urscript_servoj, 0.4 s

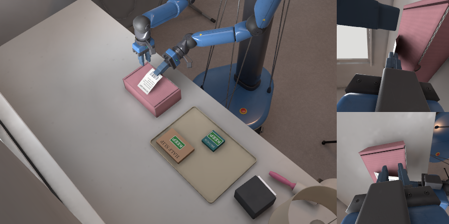R joints -10 19 89 -1 -104 101, 561 -139 152, 9 -1 -100, -100 2 -9, 28. L joints -45 5 74 -80 -43 0, 558 -56 126, 97 -2 -26, -26 1 -97, 0. Torso joints 754. Base. Camera 1180 855 1455, -32 -45 -84, -74 67 -8
servoj([-0.1683, 0.3370, 1.5611, -0.0219, -1.8099, 1.7550]) # right
rq_move(179) # right
servoj([-0.7937, 0.0904, 1.2910, -1.3934, -0.7584, 0.0025]) # left
rq_move(255) # left
set_torso([0.754])
set_base([0.000, 0.000, 0.0000])

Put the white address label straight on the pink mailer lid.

servoj([-0.2624, 0.5726, 1.1843, -0.0079, -1.7342, 1.8546]) # right
servoj([-0.8079, 0.1006, 1.1903, -1.4849, -0.7597, 0.1342]) # left
set_base([0.000, 0.000, -0.0003])
